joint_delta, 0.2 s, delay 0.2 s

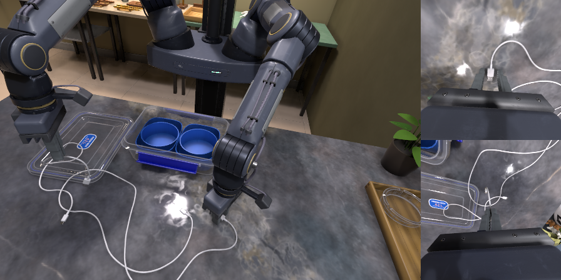R joints -11 72 -36 45 17 64 60, 681 -213 160, 7 1 -100, 92 38 7, 3. L joints 8 85 17 41 -43 60 -100, 653 172 12, 0 0 -100, 88 -47 0, 28. Torso joints 580. Base. Camera 982 162 560, -74 -9 -67, -19 98 8

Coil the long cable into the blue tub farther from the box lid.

R500500500500500500500497 L500500500499500500499474 B500500500
